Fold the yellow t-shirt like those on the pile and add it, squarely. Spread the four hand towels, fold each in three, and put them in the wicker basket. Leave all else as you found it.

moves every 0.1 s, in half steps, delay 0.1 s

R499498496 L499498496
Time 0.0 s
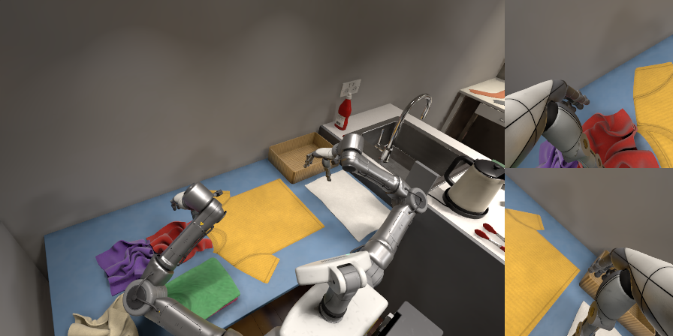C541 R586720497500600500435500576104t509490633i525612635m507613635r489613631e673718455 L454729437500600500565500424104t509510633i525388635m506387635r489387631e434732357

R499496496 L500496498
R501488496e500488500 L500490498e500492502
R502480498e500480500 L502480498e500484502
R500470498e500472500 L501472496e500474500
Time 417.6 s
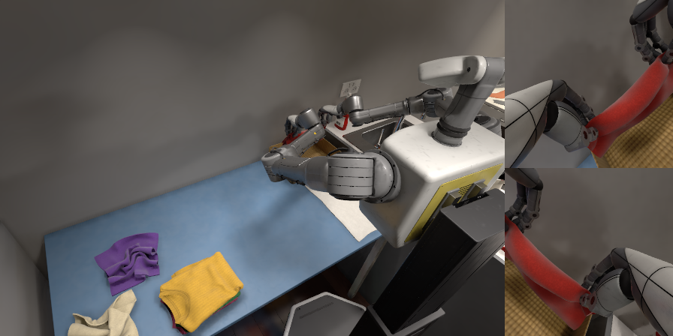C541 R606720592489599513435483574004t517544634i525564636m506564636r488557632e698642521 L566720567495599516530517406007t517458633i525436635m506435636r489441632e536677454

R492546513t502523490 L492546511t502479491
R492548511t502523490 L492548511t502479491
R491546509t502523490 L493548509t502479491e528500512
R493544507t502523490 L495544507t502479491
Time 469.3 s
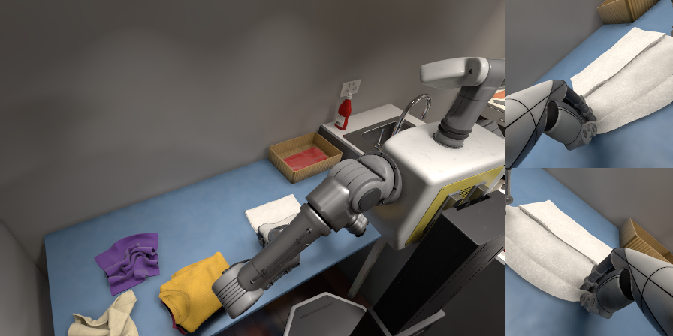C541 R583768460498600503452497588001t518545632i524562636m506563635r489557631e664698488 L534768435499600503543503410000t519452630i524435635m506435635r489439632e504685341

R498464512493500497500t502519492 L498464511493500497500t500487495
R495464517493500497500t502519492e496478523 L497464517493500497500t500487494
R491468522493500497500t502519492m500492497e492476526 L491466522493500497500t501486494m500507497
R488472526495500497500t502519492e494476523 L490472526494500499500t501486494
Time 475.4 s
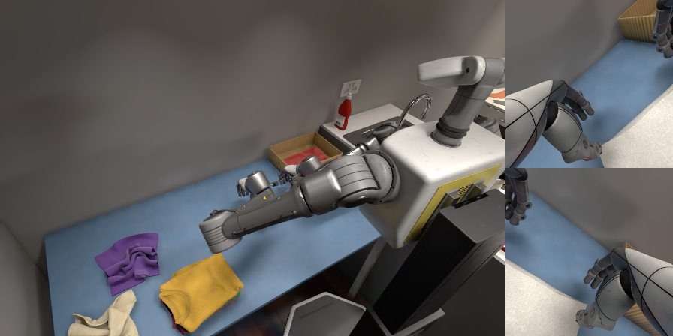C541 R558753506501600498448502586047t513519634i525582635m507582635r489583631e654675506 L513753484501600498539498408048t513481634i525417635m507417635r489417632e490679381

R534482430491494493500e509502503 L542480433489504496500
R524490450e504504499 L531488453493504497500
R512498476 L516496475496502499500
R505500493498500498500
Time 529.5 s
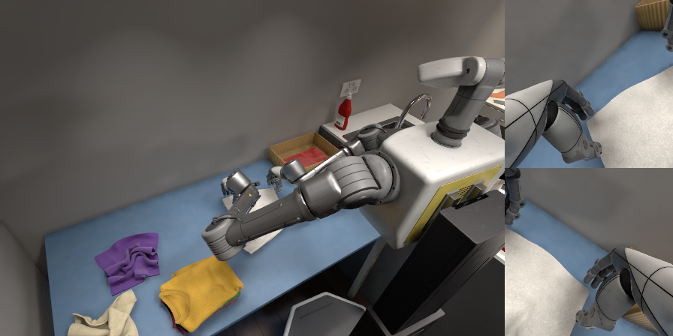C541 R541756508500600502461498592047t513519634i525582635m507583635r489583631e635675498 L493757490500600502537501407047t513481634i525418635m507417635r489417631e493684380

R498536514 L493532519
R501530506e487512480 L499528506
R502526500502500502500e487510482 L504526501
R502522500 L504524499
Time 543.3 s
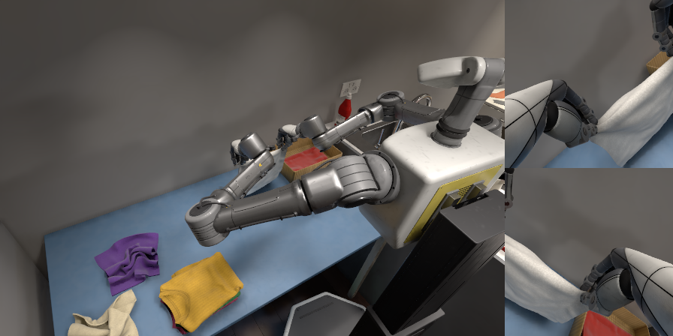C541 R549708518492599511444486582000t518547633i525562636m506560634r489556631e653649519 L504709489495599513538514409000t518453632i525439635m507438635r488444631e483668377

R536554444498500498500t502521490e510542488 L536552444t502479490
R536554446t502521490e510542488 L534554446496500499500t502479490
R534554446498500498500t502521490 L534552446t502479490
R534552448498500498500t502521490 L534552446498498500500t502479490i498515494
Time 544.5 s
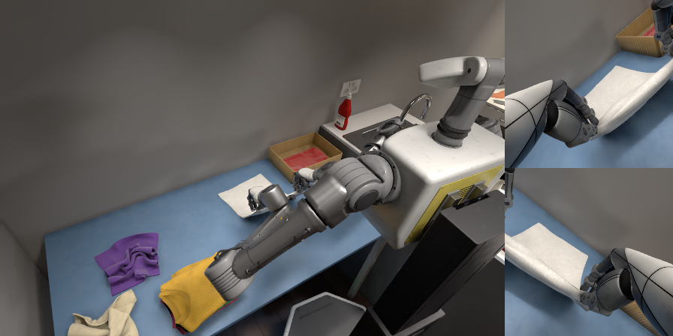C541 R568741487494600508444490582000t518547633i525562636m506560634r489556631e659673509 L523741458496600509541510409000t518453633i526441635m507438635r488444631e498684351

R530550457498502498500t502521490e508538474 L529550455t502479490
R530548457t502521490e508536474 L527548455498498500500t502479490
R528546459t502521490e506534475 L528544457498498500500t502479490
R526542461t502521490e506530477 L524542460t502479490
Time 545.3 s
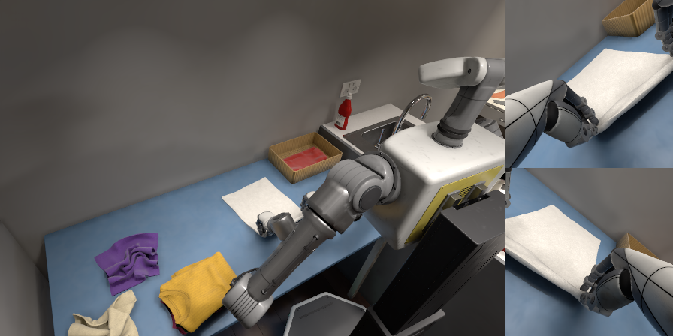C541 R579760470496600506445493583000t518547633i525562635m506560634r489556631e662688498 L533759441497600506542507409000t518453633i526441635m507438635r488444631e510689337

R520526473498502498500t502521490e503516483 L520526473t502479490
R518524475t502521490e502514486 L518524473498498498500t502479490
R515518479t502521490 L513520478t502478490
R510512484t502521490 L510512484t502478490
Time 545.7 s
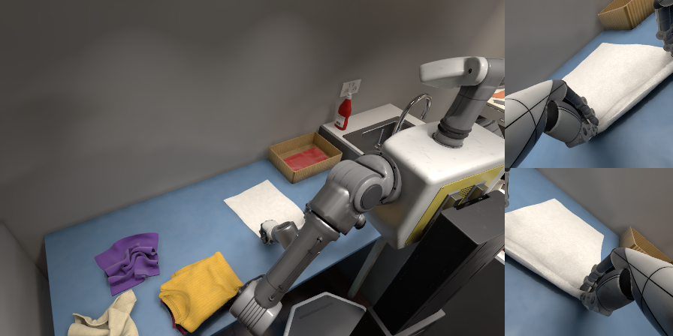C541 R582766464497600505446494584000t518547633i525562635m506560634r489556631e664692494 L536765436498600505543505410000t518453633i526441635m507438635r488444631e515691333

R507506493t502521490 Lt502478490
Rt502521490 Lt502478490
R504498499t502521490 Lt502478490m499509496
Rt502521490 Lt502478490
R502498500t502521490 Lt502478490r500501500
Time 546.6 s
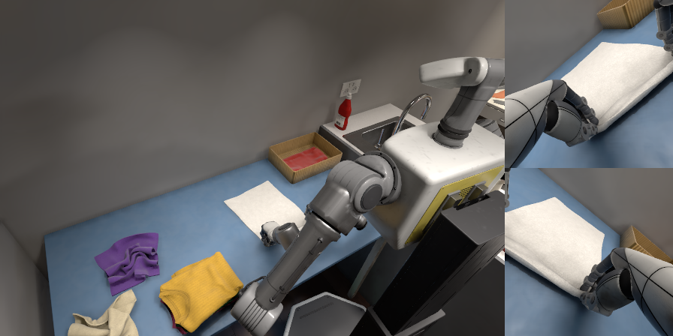C541 R583764464498600504446496584000t518547633i525562635m506560634r489556631e664693494 L537764435498600504543504410000t518452633i526440635m507438636r488445631e516691332

R487470520496498499500t502521490e491476522 L488470516496498499500t502478490e473492522
R486472525498498498500t502521490e488472524 L485474521t502478490e472492527
R482476527498498498500t502521490 L483478523496498499500t502478490
R482480529498498498500t502521490 L484480525t502478490m499510496
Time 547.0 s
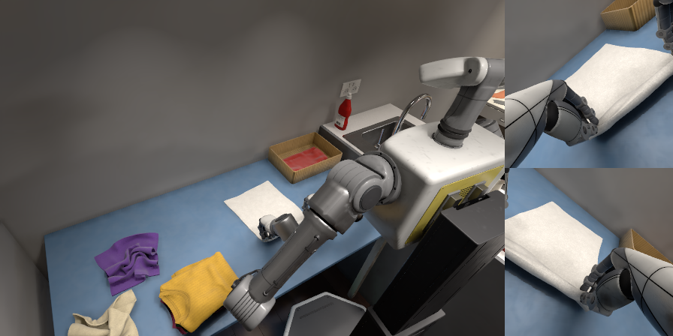C541 R579759468499600501445498583000t518547633i525562635m506560634r489556631e663688498 L534759439499600501544501410000t518452633i526440635m507438636r488445631e511689336

R481484531498498498500t502521490 L484484525498496500500t502478490i496515494
R482488529498498498500t502521490 L484488525498496500500t502478490
R481488531498498498500t502521490e489476518 L482490525496496499500t502478490
R481490533498496498500t502521490e489474518 L480490527t502478489r500501500
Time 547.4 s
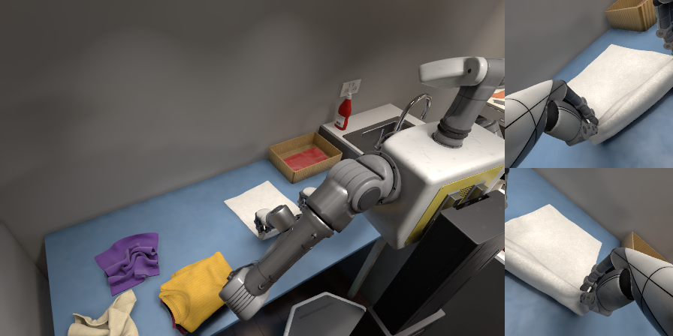C541 R575756474500600499444501583000t518547633i525562635m506560634r489556631e661684501 L530756444500600499546499411000t518452633i525440635m506438636r488445631e508689341

R479494534498496498500t502521490e490478516 L480494527498498500500t502478489
R479496532498498498500t502521490e490482512 L482496525498496500500t502477489
R479500532498498498500t502521490e489484510 L482498525498496498500t502478489
R481500531t502521490e489484508 L482500525498496498500t502478489
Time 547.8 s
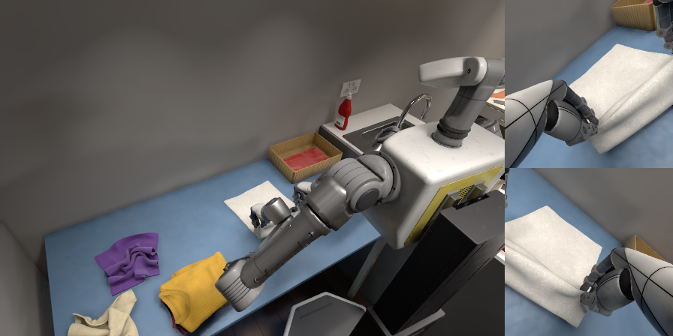C541 R570755481502600497442504581000t518547633i525562635m506560634r489556631e659680504 L526755450501600497548497413000t518452633i525440635m506438636r488446631e505690347

R481502533498498500500t502521490e489486508 L482502527t502478489
R481504533498496498500t502521490 L482504527498498500500t502478489
R481508533498496498500t502521490 L482508525496498501500t502478489
R481512531498498498500t502521490 L482510525496496499500t502478490
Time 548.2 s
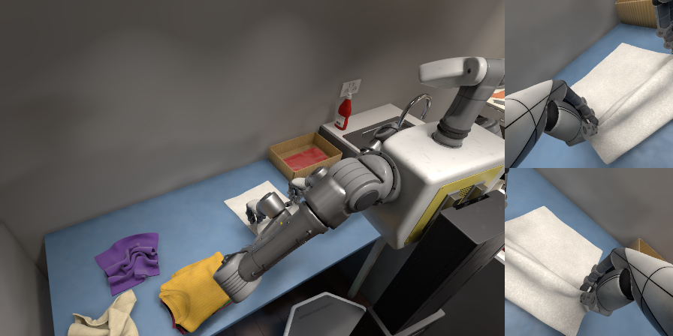C541 R565756488504600495440506580000t518547633i525562635m506560634r489556631e656677506 L522757456503600495550495413000t518452633i525440635m506438636r488446631e503690353

R482516529498498498500t502521490 L482514525498496498500t502478490
R482518529498498498500t502521490 L483518523498496498500t502478490
R486522525498498498500t502521490e483498497 L485522519t502478489
R489526520498498498500t502521490e483500495 L488526514496498499500t502478489
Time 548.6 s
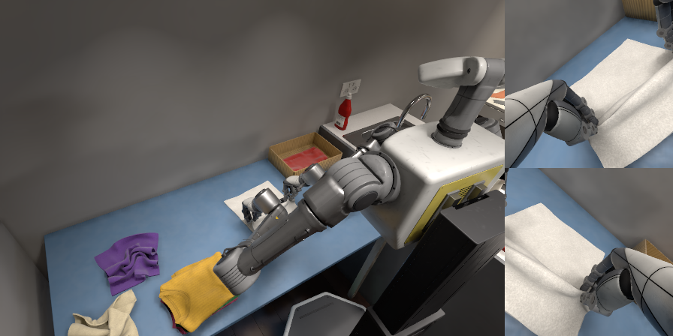C541 R560760494505600493439509579000t518547633i525562635m506560634r489556631e653676505 L518760461504600493552492415000t518452633i525440636m506438636r488446631e503692359

R494526513t502521490e489504492 L493524509t502478489
R499520508498500500500t502521490 L497520505t502478489
R503512504t502521490 L500510500t502478489
R504504499500500500500t502521490 L502504498500500500500t502478489
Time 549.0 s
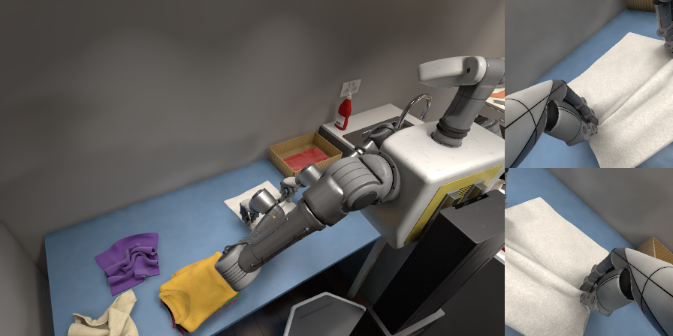C541 R559765497506599491438511578000t518547633i525562635m506560634r489556631e651676504 L516765463505599491552490415000t518452633i525440636m506438636r488446631e504693362

R504500499t502521490 L502500498t502478490
Rt502521490 Lt502478490
Rt502521491 Lt502478490
R504500499t501516493i498487495m500495498r500501500 L502498498500500502500t501484492i497512495m500508496r500498500
R504502499504500501500t500504499i499494498m500499500r500504500 L502500498503500504500t500496498i499506498m500505498r500496500
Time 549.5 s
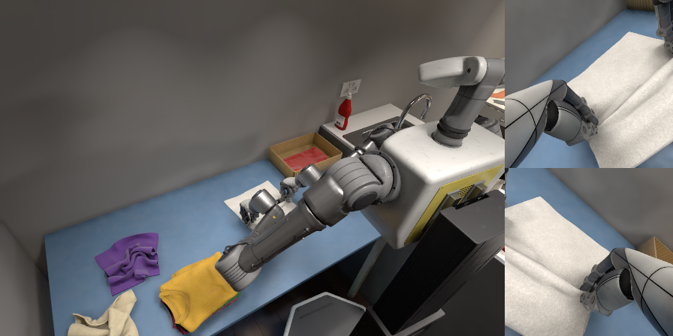C541 R559765497506599491438511578000t518547633i525562635m506560634r489556631e650677504 L516765463506599491552490415000t518452633i525440636m506438636r488446631e504693362

R504502499507500505500t498491502i500502500m500505501r500509500 L502500498505500505500t498508501i500497500m500499499r500491500
R504502499507500507500t499493502i500499500m500502501r500505500 L500502498507500505500i500499500m500501500r500495500e503502495
R502502502507500505500t498489501i500503499m500505500r500506500 L500502500509500505500t498510501i500495500m500498499r500494500
R500502502507500505500t499496500i500501500m500501500r500501500 L500500502509500505500t499506501i500498500m500499500r500498500
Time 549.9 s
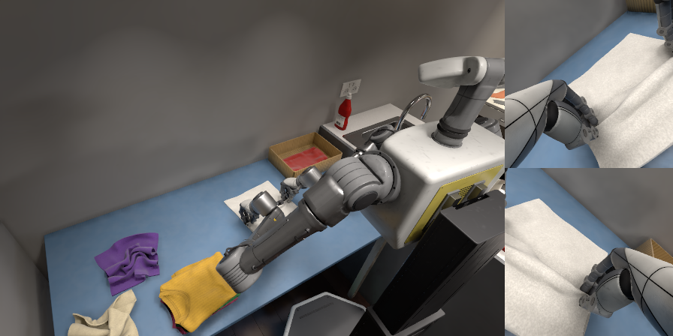C541 R558766497503600496438505578008t517539635i525562635m506563635r489563631e652679503 L515766464502600496552495415006t517460634i525439635m507438635r488438631e505694361

R498502502507500505500t499496500i500504500m500504500r500504500 L501500504507500505500t499505500i500496500m500496500r500495500
R499502504507500507500t500499500i500502500m500501500r500501500 L499500506507500505500t500501500i500499500m500498500r500498500
R497500505507500507500t499496500i500504500m500504500r500505500 L499500506507500503500t500503500i500496500m500496500r500496500
R497500507507500505500t500499500i500501500m500501500r500501500 L497500507507500503500t500501500i500499500m500499500r500499500
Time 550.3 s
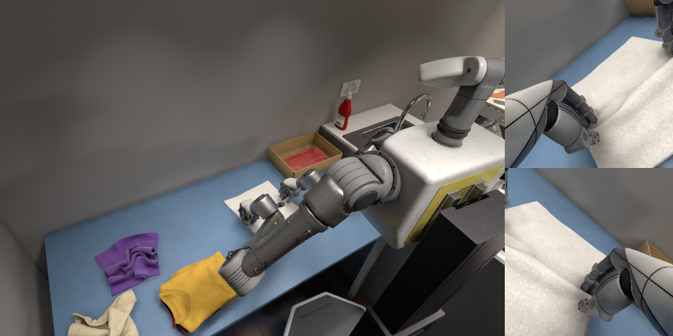C541 R558766498499600500438499578014t516535634i525565635m506566635r489566631e652680502 L515766465499600500552500415013t516464634i525436635m507435635r488435631e506695360

R495500507505500503500t499496500i500504500m500504500r500504500 L497500507507500503500t499504500i500496500m500496500r501496500
R495500509505500503500t500499500i500501500m500501500r500501500 L495500509505500503500t500501500i500499500m500499500r501499500
R492500513505500505500t499496500i500505500m500504500r500504500 L494500515505500505500t499504500i500496500m500496500r500496500
R487500518505500505500t500499500i500501500m500501500r500501500 L491500522507500505500t500501500i500499500m500499500r500499500
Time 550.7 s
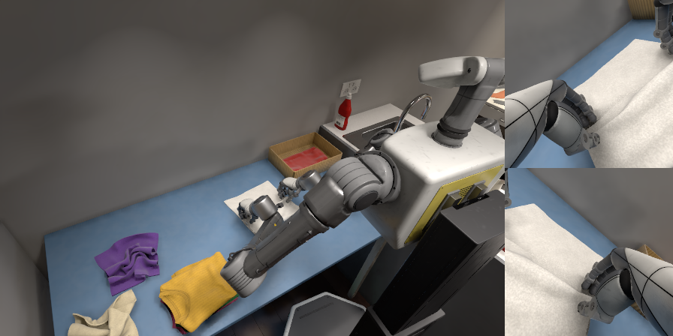C541 R556767501496600504438494578021t515532634i525569635m506569635r489570631e652682501 L513767468497600504552505415019t516467634i525432635m507432635r489431631e508696360

R482500525505500505500t499496500i500504500m500504500r500504500e484496499 L486500527507500503500t499504500i500496500m500496500r500496500
R478498528505500503500t500499500i500501500m500501500r500501500 L480498529505500503500t500501500i500499500m500499500r500499500
R478498530505500503500t499495499i500504500m500504500r500504500 L481498531t499504500i500496500m500496500r500496500
R480496529t500498499i500501500m500501500r500501500 L483496533502500502500t500501500i500499500m500499500r500499500
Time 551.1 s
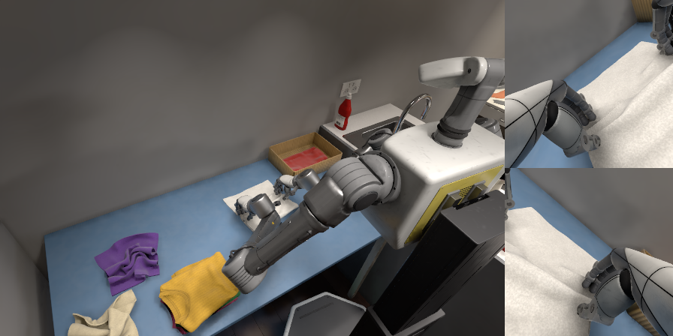C541 R551767506494600507438491578027t515529635i525572635m506572635r489573631e649681500 L510767473495600507552509415025t515470634i525429635m507429635r489429631e508698363

R482484527498500498500t499495499i500504500m500504500r500504500 L484482529498500498500t499505499i500496500m500496500r500496500e481490533
R482468525493500495500t499493500i500506500m500506500r500506500 L486466528495500497500t499508499i500493500m500492500r500494500e468478539
R480460525491500493500t499492500i500509500m500509500r500509500 L482460529491500495500t498510499i500490500m500490500r500490500e464472542
R478460528491500493500t499495500 L480462529489500494500t499506500e467470546
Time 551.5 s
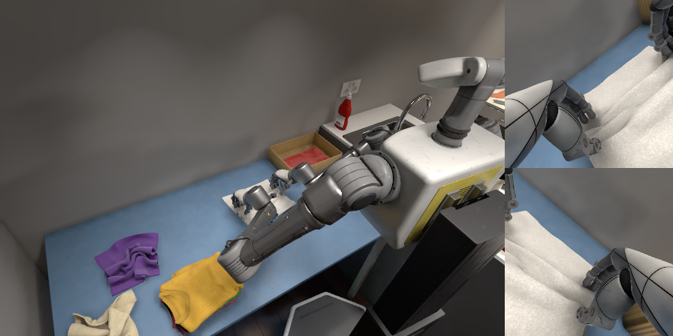C541 R547763512496600504438494578039t514522634i525577635m506577635r489578631e646678502 L506763480496600505552507415037t514477634i525423635m507423635r489423631e505696369

R478464530491500491500 L472464529487500492500
R478468530491502491500 L466468526487500492500
R482476525491502493500 L467474521489500494500
R487482518493502495500 L472482515493498497500
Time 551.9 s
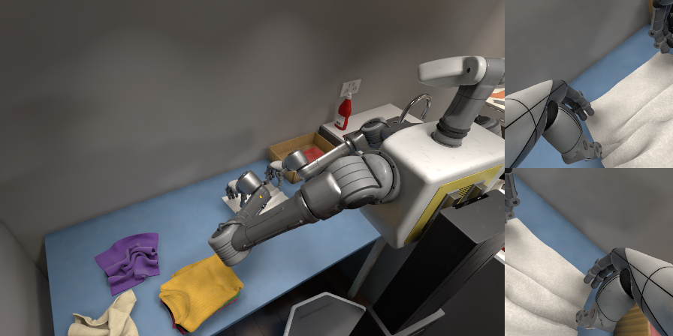C541 R542757518502600497439504579048t513519634i525583635m506583635r489583631e640670504 L499756485502600496552496415047t513481634i525418635m507418635r489417631e498689378

R493488509 L485488506496498499500
R500492500500500498500
hold
R504498499500500500500
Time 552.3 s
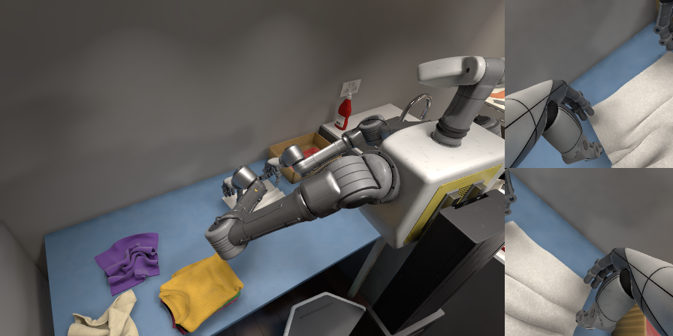C541 R540755520505600495439507579048t513519634i525583635m506583635r489583631e637667504 L496755487503600493553493415047t513481634i525418635m507418635r489417631e495686381

R502500500 L502500500
R499506506502502502500e491502493 L494506511502502502500
R496512513505504505500e488510488 L485512523507504503500
R491520520507508507500e484522478 L479520532509506505500
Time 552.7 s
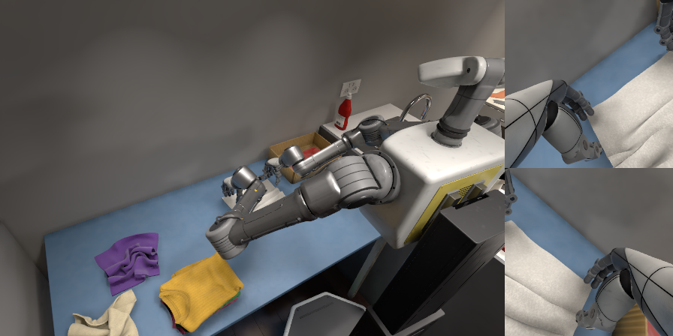C541 R540756521504600496440506580048t513519634i525583635m506583635r489583631e636667504 L495756488503600494552494415047t513481634i525418635m507418635r489417631e495686382

R489528522509510507500e481530469 L475528536511506506500
R491532518509508507500e481532467 L480530529511504504500
R496532511507506505500 L489530518509502503500
R499528504505504503500 L495528507507500503500
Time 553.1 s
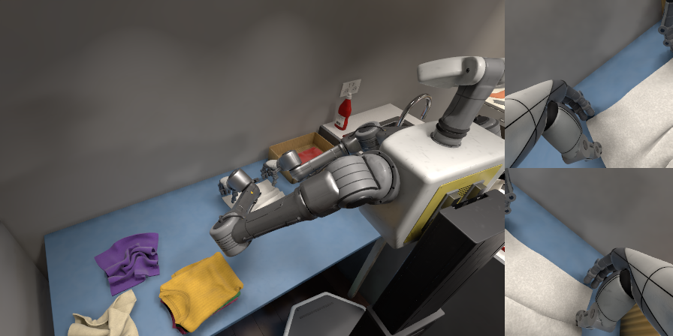C541 R537762525499600501444499583048t513519634i525583635m506583635r489583631e633672499 L490762495500600501549501413047t513481634i525418635m507418635r489417631e498689386

R502528500505504503500 L500528502
R504522499 L502522500
R504516499 L502514502
L502508500
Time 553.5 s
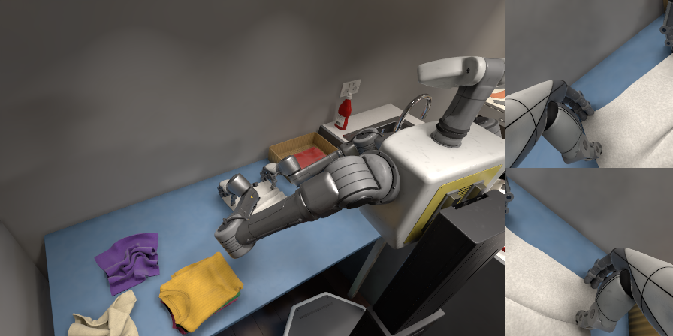C541 R537768526498600503446497584048t513519634i525583635m506583635r489583631e631677494 L490768496499600503549503413047t513481634i525418635m507418635r489417631e501692387

R502500498
hold
Rt500500501
hold
R502500500 L502500500
R504502499 L502502500
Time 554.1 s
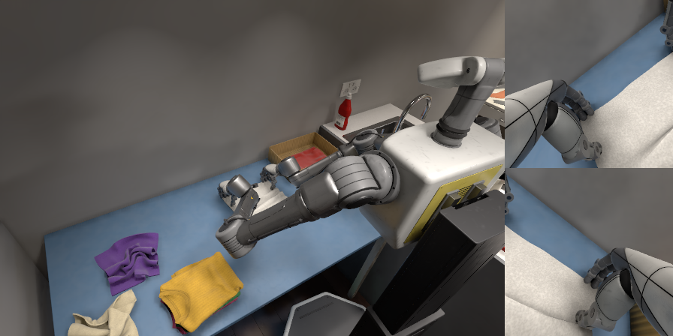C541 R537769526498600503446496584048t513519634i525583635m506583635r489583631e631678493 L490769496499600503549503413047t513481634i525418635m507418635r489417631e502693387

Rt500501500 Lt500500501
R504504499 L502502498
R502504500
Rt500502500i500499500m500499500r500499500 L502504500t500498500i500501500m500501500r500501500
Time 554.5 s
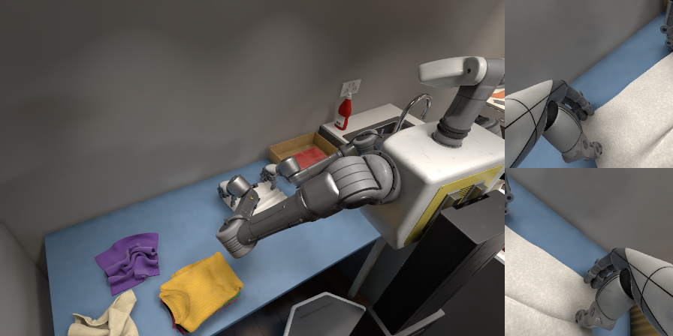C541 R537769526498600503446497584047t513519634i525583635m506583635r489583631e631678493 L490769496499600503549503413047t513481634i525418635m507418635r489417631e502693388

Rt500504499i500498500r500496500 Lt500496499i500502500r500505500
Rt501512498i499494499m500497499r500494500 Lt501489498i499505499m500503499r500506500
R502506500t502520496i499491499m500495499 Lt501483497i499508499m500504499
Rt502522495i499489498m500494498r500497500 Lt501482496i499509498m500505499r500503500
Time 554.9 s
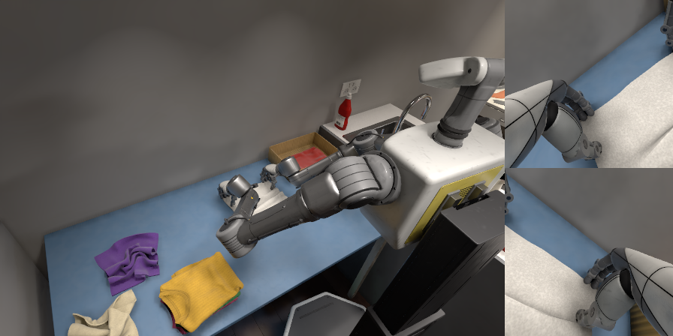C541 R537769526498600503446497584043t514522634i525580635m506582635r489580631e630678493 L490769496499600503549503413043t514478634i525420635m507419635r489421631e502693388

R504502497t501520495i499489498m500493499r500497500 Lt501481495i499511498m500506499r500503500
Rt500508498i500493499r500496500 L502502498t500490498i500507499m500505500r500504500
R504502497t498498502i500498501m500497501r500495500 Lt499500501i500502501r500504500
Rt498493503i501501501m500498501r500495500 L504502497t498506503r500505500
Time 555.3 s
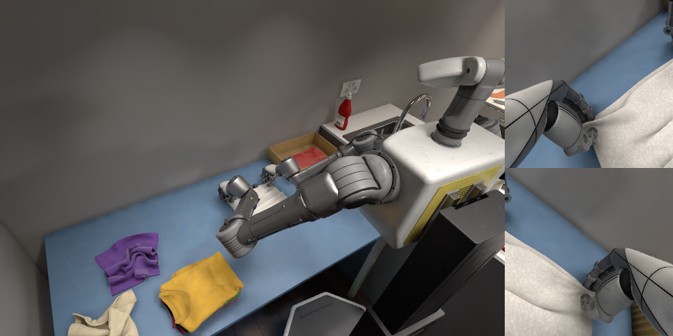C541 R537769526498600503446496584011t518544629i524569633m506574633r489575631e631678492 L489770496499600503549503413013t518458629i524431633m507426633r489425631e502693388

Rt498492503i500502501r500496500 Lt498507503m500501501r500504500
R504504499t498494502m500499501r500496500 Lt498506502r500504500
Rt498494502i500502501 Li501499501r500503500
Rr500498500 Lt499505502
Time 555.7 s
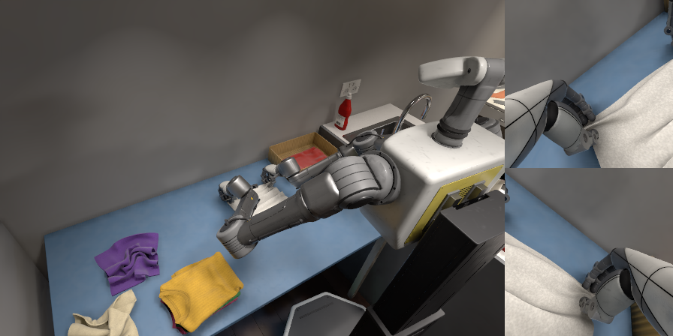C541 R537769526498600503446496584016t517539632i524569634m506572634r489569631e630678492 L489769496499600503549504413017t517462632i524430634m507427634r489431631e502693388

Rt499494502 L502506498t499505502
R504506497r500499500 Lr500501500
Rt499493502i501503501m500501501r500501500 Lt499506501i500497500r500499500
Rt498491502i501505501m500503501r500505500 L504506497t498510502i500495501m500498501r500495500
R504504497t498488502i501506501m500504501r500508500 Lt498512502i500494501m500496501r500491500
Rt498488502i500506501m500505501r500507500 Lt498512502i500495501
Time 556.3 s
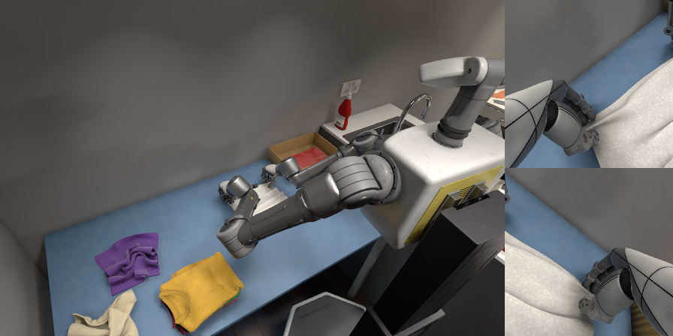C541 R537769526498600503446496584019t516536633i525571635m506572635r489571631e630678492 L490769496499600503549504413021t516465633i525428635m507427635r489430631e502693388

Rt498488501i500505500 L502506498t498512501i500496500
Rt498488501i500504500m500504500 Lt498512501i500496500m500497500
Rt498488501 Lt498512501
Rt499494501i500500501m500500501r500498500 Lt499506501i501500500m500500501r500501500
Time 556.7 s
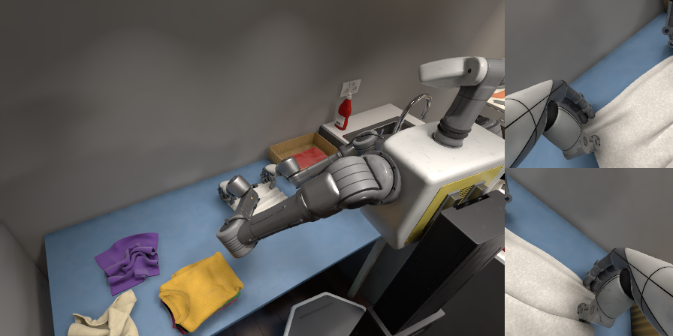C541 R537769526498600503446496584033t515528633i525577635m506577635r489576631e630678492 L489769497499600503549503413033t515472633i525423635m507424635r489423631e502693388

Rt500500501i500499500m500500501r500497500 L503504495t500497500i500503499m500501500r500505500
Rt501511499i499494499m500497500r500496500 Lt501487497i499509498m500504499
R504504497t502521495i499488497m500494498 L504506497t502478494i499513497m500507498r500504500
Rt502525492i499486496m500492497r500498500 Lt502477493i499512497
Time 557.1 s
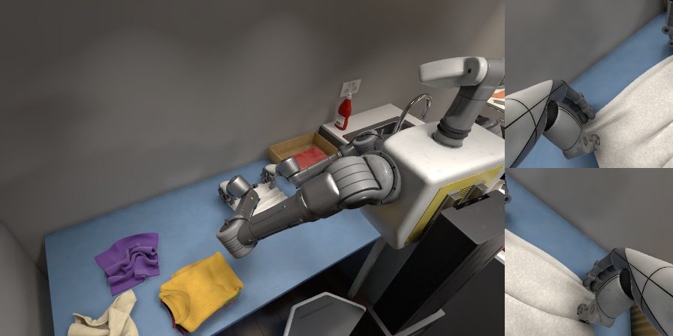C541 R537769526498600503446496584021t516535632i524571634m506574635r489572631e630678492 L490770496499600503549503413017t517462631i524431634m507427634r489428631e502693388

R504504499t501520493i499488497m500492498r500497500 Lt501484495i499509498m499506499r500502500
R504502499t499508498i500494499r500496500 L502502498t499493499r500503500
R504502497t499503500i500496500m500498501 Lt499498500i500504500m500503500r500504500
R504504497t498500501i500497500r500496500 Lt498502501i500502500r500504500
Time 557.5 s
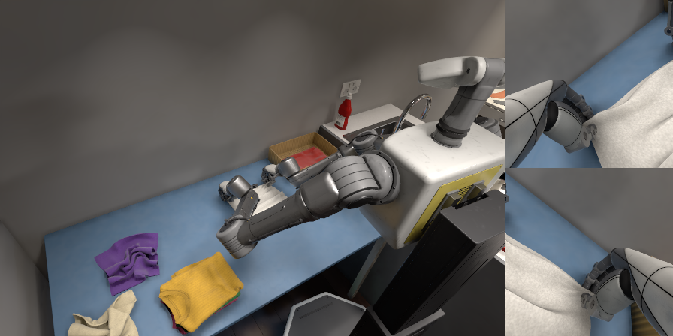C541 R537770526498600503446496584005t518546630i524566633m506568633r489569631e630679492 L490770496499600503549504413005t518453629i524434633m506431633r489431631e503694388

Rt498497501i500498500m500499501r500496500 L502504498t498504502i500502500m500501501r500503500
Rt498496502i500500501 Lt498506503i500500501r500502500
R504506497t498495502m500500501 L502506498t498507503i500499501
Rt498495502i500501501 Lt498506502r500501500
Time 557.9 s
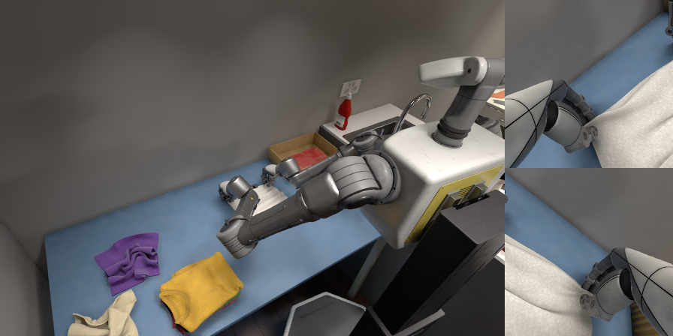C541 R537769526498600503446496584007t517543632i524565634m506567634r489565631e630679492 L489769496498600504549504413008t517457632i524435634m506432634r489435631e503694388

Rt498494502i500502501m500501501r500501500 Lt498506502m500499501r499500500
R504506497t498492502i501502501r500503500 Lt498508502i501498501r500497500
Rt498491502m500500501 Lt498508502m500500501
Rt499494502i501501501r499500500 L502506498t499507502r501500500
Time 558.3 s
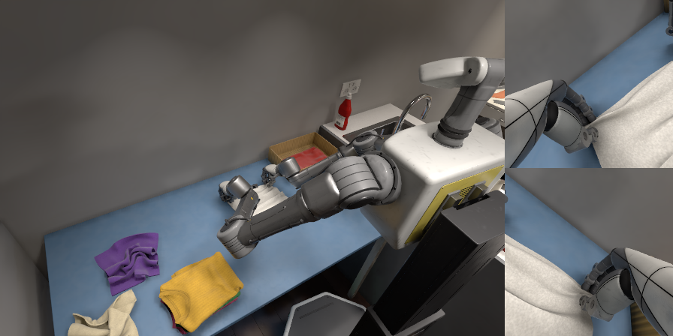C541 R537769526498600503446496584011t517540632i525566635m506568635r489567631e630679492 L489769496499600503549504413010t517460632i525434635m506432635r489433631e503694388

R504506497t499494502r500498500 Lt499505502i500501501m500502501r500502500
Rt500504499i500497499m500499500r500495500 Lt500497500i500503499m500501500r500505500
R504506497t501514496i499491497m500496499 Lt501487496i499509497m500504499
R504504497t502521492i498487495m500493498 Lt502478491i498513495m500507497r500504500
Rt501519492m500494498 Lt502480492
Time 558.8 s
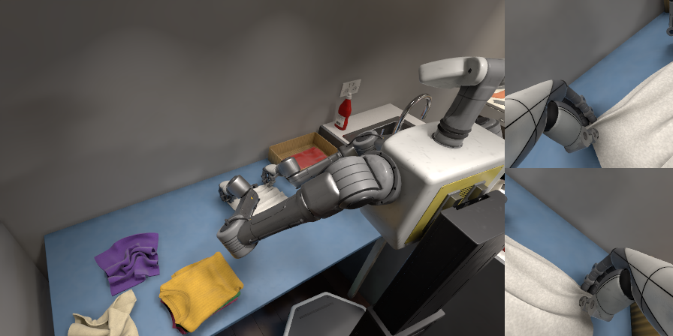C541 R537769526498600503446496584007t517542632i525563634m506566634r489563631e630679492 L489769496499600503549504413007t517458632i525437634m506434635r489436631e502694388

Rt501518492i498488496m500495498r500498500 Lt501482493
R504504497t501518492m500495498 Lt501482493i499511496
R504506499t501518492 Lt501482492i499512496m500506498
Rt501519492i499487495r500499500 L502504498t501482492m500507498r500501500
Rt501519492m499495498 Lt501482492
Rt501519492i498487495 Lt501482492i498513495
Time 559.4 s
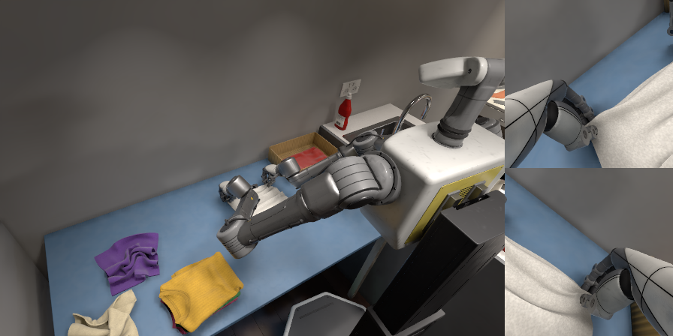C541 R537769526498600503446496584003t518544632i525563634m507564634r489561631e630679492 L489769496499600503549504413003t518455632i525437635m507435635r489439631e502694388

R504504497t501519492r500499500 L504506497t501481492r500501500
Rt501519492m500494498 Lt501481492
R504506499t501519492 Lt501481492m499507497r500501500
Rt501519492 L502506498500500500500t501481492
Rt502519492 Lt501481492
Rt502519492i498486495 Lt501481492
Rt502519492 Lt501481492
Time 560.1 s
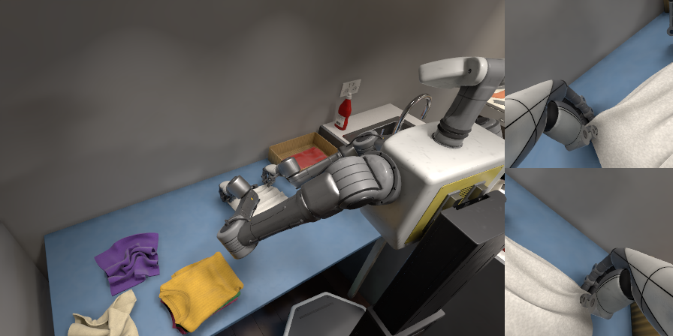C541 R537769526498600503446496584003t518544632i524562635m506564634r489560632e630679492 L489769496498600504549504413003t518455632i524437635m506435635r489440632e503694388

Rt502519492 Lt501481492
Rt502520492 Lt501481492
R504504497t502520492 Lt501481491
R504498497t502520491 L502498498t501481491
R504490499t502520491m500494498r500499500 L504490497t501481491
R504478499t502520491 L504480497t501481492i498514495
R506470497t502520491 L504470497t501481492
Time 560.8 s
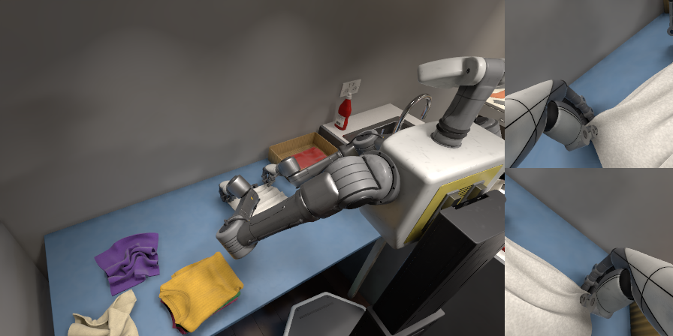C541 R537768526498600503446496584003t518544632i524563635m507564634r489559632e631678493 L490768496499600503549504413003t518455632i524437635m506435635r489440632e502693387

R505464495t502520491 L503464495t501481492r500501500
R505462495t502520491i499485494m499493497 L503460495t502481492
R505460495t502520491 L505458495t502481492
R507456493t502520491e508474523 L507454493t502481492
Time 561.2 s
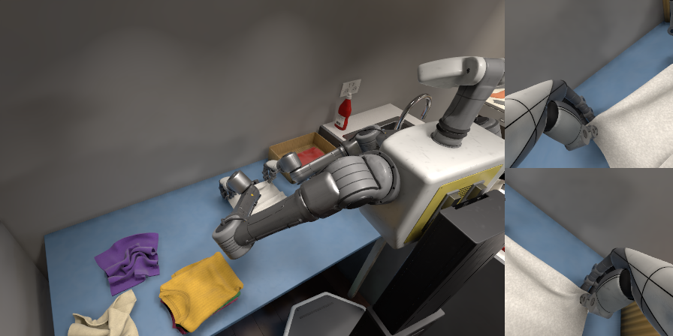C541 R537761525498600503446496584002t518544632i525563635m506564634r489559632e634675497 L490761496498600504549504413003t518455632i524437635m506435635r489441632e500691385

R511448492t502520491e513468528 L511448490500502502500t502480491m500508497
R512442488500500500500t502520491i497486495e517468530 L513442490t502480491
R514438488502500502500t502520491e517470528 L514438488500502502500t502480491
R514436488t502520491 L514436488502504502500t502480491
